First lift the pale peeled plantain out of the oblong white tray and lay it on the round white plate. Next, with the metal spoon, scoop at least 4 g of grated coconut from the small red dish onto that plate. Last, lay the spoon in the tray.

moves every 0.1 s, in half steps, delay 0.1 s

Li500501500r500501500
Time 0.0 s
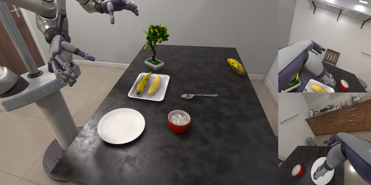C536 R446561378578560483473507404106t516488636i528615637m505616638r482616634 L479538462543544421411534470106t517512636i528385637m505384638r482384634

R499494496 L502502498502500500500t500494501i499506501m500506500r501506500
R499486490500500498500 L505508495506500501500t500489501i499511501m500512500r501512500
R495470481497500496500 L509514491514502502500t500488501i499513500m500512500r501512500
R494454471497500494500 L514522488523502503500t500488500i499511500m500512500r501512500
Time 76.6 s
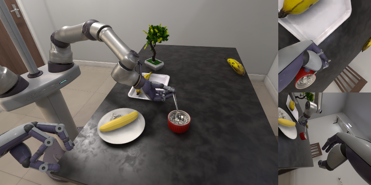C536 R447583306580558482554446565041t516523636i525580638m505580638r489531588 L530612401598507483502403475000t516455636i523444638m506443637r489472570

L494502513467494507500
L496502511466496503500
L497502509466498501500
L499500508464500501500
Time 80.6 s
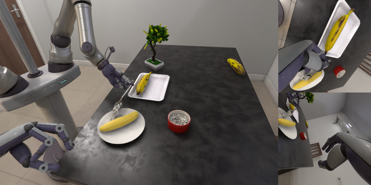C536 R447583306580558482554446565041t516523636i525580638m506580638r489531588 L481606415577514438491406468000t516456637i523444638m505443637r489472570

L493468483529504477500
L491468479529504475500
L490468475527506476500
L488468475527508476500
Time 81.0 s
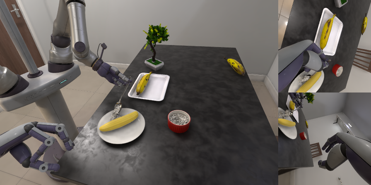C536 R447583306580558482554446565041t516523636i525580638m505580638r489531588 L479599411577514438474418449000t516456637i523444638m506443637r489472570

L488468473527508476500
L487470470527510476500
L485470468527512476500
L485472470525512476500
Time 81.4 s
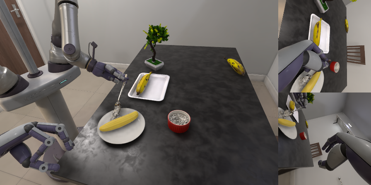C536 R447583306580558482554446565041t516523636i525580638m505580638r489531588 L476592404574513434455437436000t516456637i523444638m505443637r489472570

L485474468525510476500
L485474464527510478500
L482476460527512480500
L482478460529514479500
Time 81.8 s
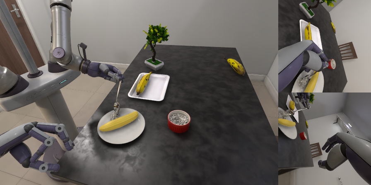C536 R447583306580558482554446565041t516523636i525580638m506580638r489531588 L473586396571515431441460430000t516456637i523444638m505443637r489472570

L482482458529512479500
L479484457529510479500
L477488455530508481500
L477492453532508483500
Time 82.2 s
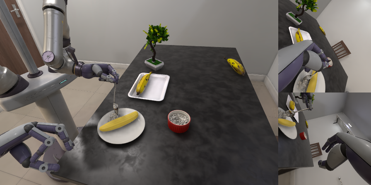C536 R447583306580558482554446565041t516523636i525580638m505580638r489531588 L468583387568521429431486429000t516456637i523444638m505443637r489472570

L477496453534506483500
L475498453532504483500
L475500453530504483500
L477498457528504484500
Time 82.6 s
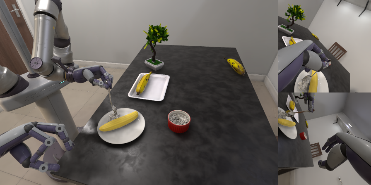C536 R447583306580558482554446565041t516523636i525580638m505580638r489531588 L463583377568530433428512432000t516456637i523444638m506443637r489472570

L483498466524502486500
L488496475517502491500
L494486485509502495500
L497474492504500497500
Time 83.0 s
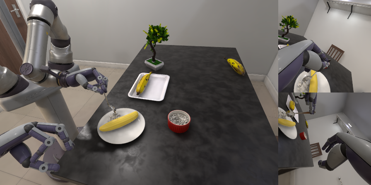C536 R447583306580558482554446565041t516523636i525580638m505580638r489531588 L460582371570534437429527435000t516456637i523444638m506443637r489472570

L498466498
L500464500
L500470500500502500500
L500476500
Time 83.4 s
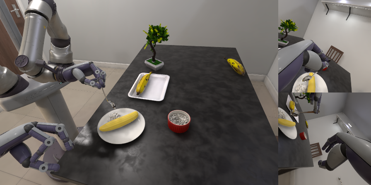C536 R447583306580558482554446565041t516523636i525580638m506580638r489531588 L460575371570534437429527436000t516456637i523444638m505443637r489472570

L500488500
hold
hold
hold
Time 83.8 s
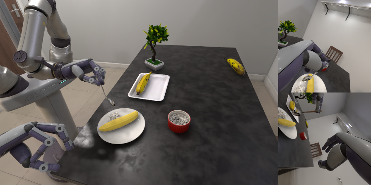C536 R447583306580558482554446565041t516523636i525580638m506580638r489531588 L460573371570534437428527436000t516456637i523444638m505443637r489472570

hold
L505500503504498501500
L509500507509496505500
L514502512515496508500
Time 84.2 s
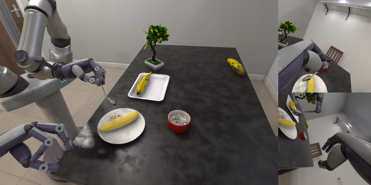C536 R447583306580558482554446565041t516523636i525580638m505580638r489531588 L461573371570537439429528436000t516456637i523444638m506443637r489472570

L521502517522496509500
L527504520526494512500
L530506524531494516500
L532508528531496518500
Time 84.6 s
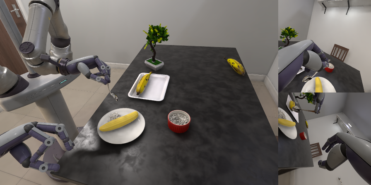C536 R447583306580558482554446565041t516523636i525580638m505580638r489531588 L466575376568554451429534439000t516456637i523444638m506443637r489472570

L534510527531496520500
L536512527529496520500
L536512527530500522500
L536514527528502524500
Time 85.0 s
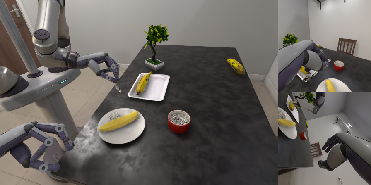C536 R447583306580558482554446565041t516523636i525580638m505580638r489531588 L473579383559574467424536446000t516456637i523444638m505443637r489472570

L536516527526502524500
L539518529526504522500
L539520531526508524500
L539522531526508524500
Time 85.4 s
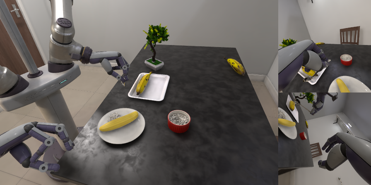C536 R447583306580558482554446565041t516523636i525580638m505580638r489531588 L481583390543588482417531455000t516456637i523444638m505443637r489472570

L541522530524510525500
L543526532522512527500
L543528532522514527500
L541530532520516525500
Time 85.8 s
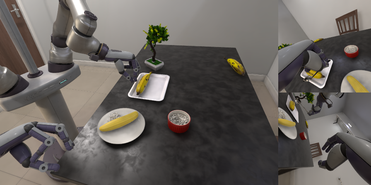C536 R447583306580558482554446565041t516523636i525580638m506580638r489531588 L489589397524597495408521467000t516456637i523444638m505443637r489472570

L541532532518518526500
L543534534518520524500
L543536534516524524500
L544538536514524524500
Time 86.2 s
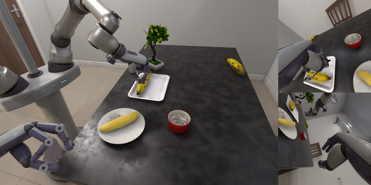C536 R447583306580558482554446565041t516523636i525580638m505580638r489531588 L498597405505600506402506484000t516456637i523444638m505443637r489472570

L543540534511526523500
L543544534511528521500
L542542536511528519500
L539542533509526517500
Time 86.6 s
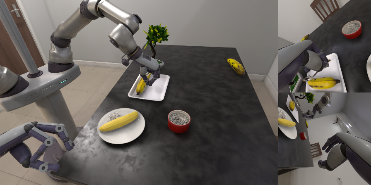C536 R447583306580558482554446565041t516523636i525580638m505580638r489531588 L507606413491598516401490503000t516456637i523444638m506443637r489472570

L532536528506522513500
L523526519503518508500
L514516512503512504500
hold
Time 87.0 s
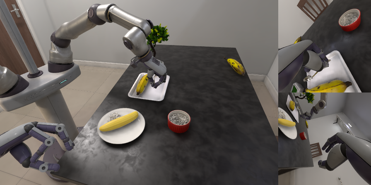C536 R447583306580558482554446565041t516523636i525580638m505580638r489531588 L512612418486597521403483516000t516456637i523444638m506443637r489472570

L502504502
hold
L500500500
hold
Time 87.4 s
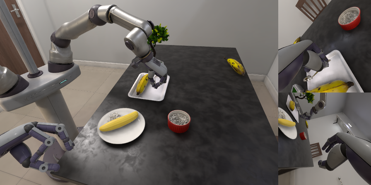C536 R447583306580558482554446565041t516523636i525580638m505580638r489531588 L512613418486597521403483517000t516456637i523444638m506443637r489472570

hold
L500508500
L498518498
L498530498500500502500
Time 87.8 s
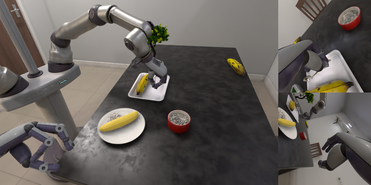C536 R447583306580558482554446565041t516523636i525580638m506580638r489531588 L512615418486597521403483517000t516456637i523444638m506443637r489472570

L498534498
L498534500
L498528500
L500518500
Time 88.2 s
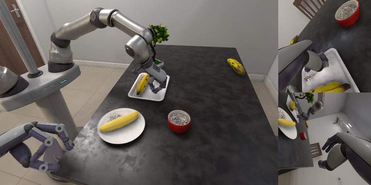C536 R447583306580558482554446565041t516523636i525580638m505580638r489531588 L511622418485597521403482517000t516456637i523444638m505443637r489472570

L500510500t504477490i499515493m500508495
Lt501492498i500505498m500503499
Lt500501500i500499500m500499500
Lt500501500i500499500m500499500
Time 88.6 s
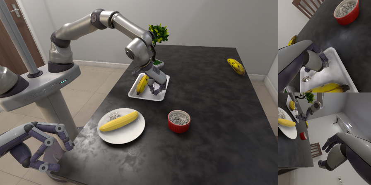C536 R447583306580558482554446565041t516523636i525580638m505580638r489531588 L511623418485597521403482517000t516457637i523442638m505442637r489472570

Lt500502500i500499500m500498500
Lt500502500i500498500m500498500
Lt500505500i501491501m500494500r500500503
Lt500512499i501488499m500487499r500499510
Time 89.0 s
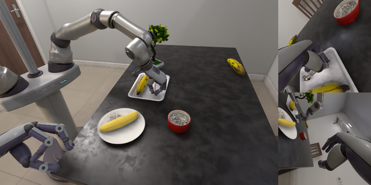C536 R447583306580558482554446565041t516523636i525580638m505580638r489531588 L511623418485597521403482517005t516460637i523439638m505438638r489472571

Lt500513499i501488499m500484499r500499512
Lt500508500m500490500r500499512
Lm500497500r500498508
Lm500502501r500498506
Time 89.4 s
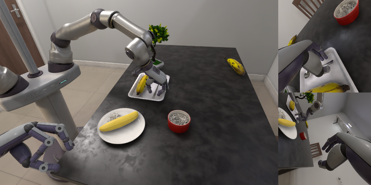C536 R447583306580558482554446565041t516523636i525580638m506580638r489531588 L511623418485597521403482517029t516471637i524427637m506424637r489471585

hold
hold
L502494500
L504486499
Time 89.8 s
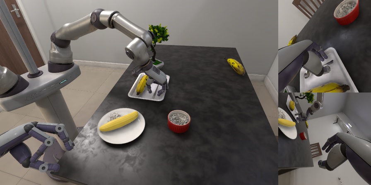C536 R447583306580558482554446565041t516523636i525580638m505580638r489531588 L512622418485597521403482517028t516471637i524427637m506426638r489469588

L504472499
L502458500
L494448503
L485444508500502500500
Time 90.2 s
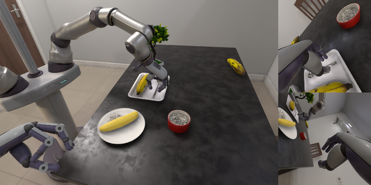C536 R447583306580558482554446565041t516523636i525580638m506580638r489531588 L512614418485597521403482517028t516471637i524427637m505426638r489469588

L474438516500504502500
L463440524503504504500
L459442526502506502500
L461446524502506502500
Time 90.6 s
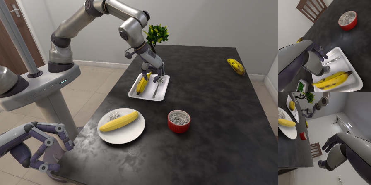C536 R447583306580558482554446565041t516523636i525580638m506580638r489531588 L504601422486596522404481520028t516471637i524427637m506426638r489469588

L470460519
L481474511500502502500
L491488505
L496496503500500502500
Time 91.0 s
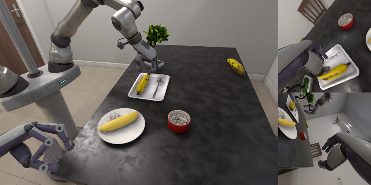C536 R447583306580558482554446565041t516523636i525580638m505580638r489531588 L500594425485596523404480522028t516471637i524427637m506426638r489469588

hold
hold
hold
hold
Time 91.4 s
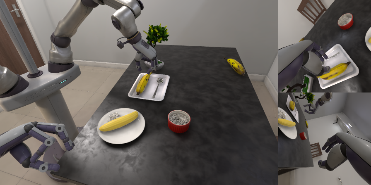C536 R447583306580558482554446565041t516523636i525580638m506580638r489531588 L500594425485596523405480522028t516471637i524427637m506426638r489469588

hold
hold
hold
hold
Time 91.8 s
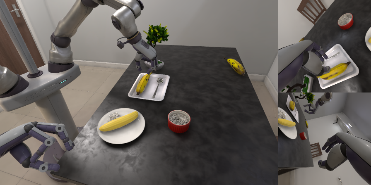C536 R447583306580558482554446565041t516523636i525580638m506580638r489531588 L500594425485596523405480522028t516471637i524427637m505426638r489469588

hold
hold
hold
hold
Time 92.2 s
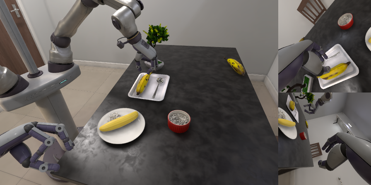C536 R447583306580558482554446565041t516523636i525580638m506580638r489531588 L500594425485596523405480522028t516471637i524427637m506426638r489469588

done
